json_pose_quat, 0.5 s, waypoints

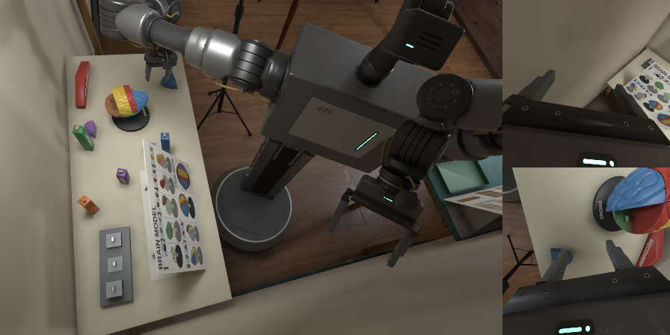R -133 -616 947, 21 -14 -97, 67 -70 25, 71. L 413 59 1430, 71 0 -71, -31 -90 -32, 110. Base. Camera 588 -237 1955, -43 8 -90, -27 94 21
{"right": {"position": [-0.133, -0.616, 0.947], "rotation": [0.106, 0.918, 0.375, 0.072], "gripper": 0.071}, "left": {"position": [0.413, 0.059, 1.430], "rotation": [0.088, -0.899, 0.210, -0.373], "gripper": 0.110}, "base": [0.000, 0.000, 0.000]}

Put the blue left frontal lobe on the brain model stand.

{"right": {"position": [-0.220, -0.608, 0.888], "rotation": [0.011, 0.915, 0.397, 0.066]}}
